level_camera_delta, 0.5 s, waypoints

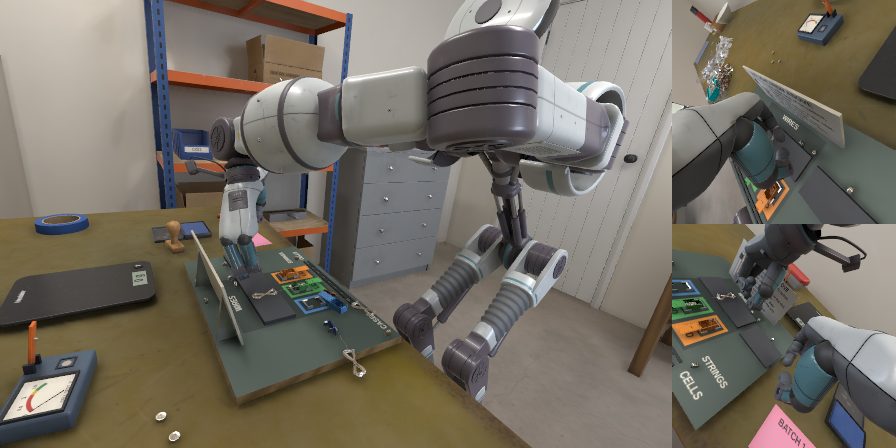R -204 285 771, 0 100 0, -54 0 -84, 3, tips 24 41 133, 27 75 136, 9 54 93. L -148 300 587, 17 96 22, -20 -18 96, 3, tips 24 -42 133, 27 -75 135, 9 -54 93. Base. Camera 357, 3 31 95, 100 -9 0

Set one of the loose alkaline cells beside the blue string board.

R500500500500500500499t500500500i500500499m500500500 L486511500496467489499t500500500i500499500m500500500 B501500500
